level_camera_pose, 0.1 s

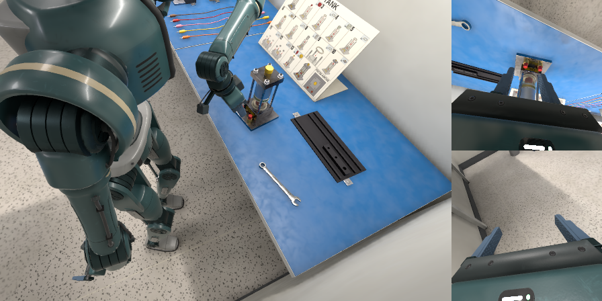R -440 995 145, -82 57 0, 1 0 100, 110. L 82 547 521, 40 88 26, -55 0 84, 50. Base. Camera 1568, 7 84 55, 100 -9 0
R390749286418557500501500600110 L520637380540588526445500584050 B500500500

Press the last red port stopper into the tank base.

L517633378539588526445500584050
